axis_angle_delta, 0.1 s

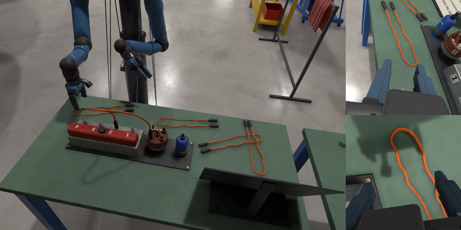R 554 -5 102, 1 1 -100, -98 -21 -1, 94. L 337 298 196, 30 80 -52, 95 -21 24, 37. Base. Camera 1307 737 930, -69 -20 -70, -31 95 3

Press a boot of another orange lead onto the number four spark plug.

right position: 0.0 0.1 0.0
left position: 0.0 0.1 0.0; rotation: -0.72 0.52 0.45 0.1
base: 0.0 -3.2 4.0
